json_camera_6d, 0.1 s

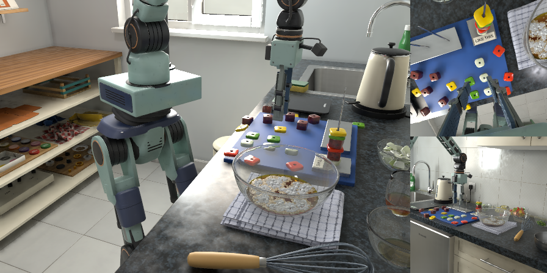R 200 -72 936, -1 91 42, -41 38 -83, 48. Base. Camera 442, 0 -91 -41
{"arm": {"position": [0.200, -0.072, 0.936], "rotation": [0.912, 0.180, -0.369, -0.411, 0.378, -0.830], "gripper": 0.048}, "base": [0.000, 0.000, 0.000]}

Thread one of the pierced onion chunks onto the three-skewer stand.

{"arm": {"position": [0.220, -0.034, 0.930], "rotation": [0.911, 0.171, -0.374, -0.411, 0.376, -0.830], "gripper": 0.048}, "base": [0.000, 0.000, 0.000]}
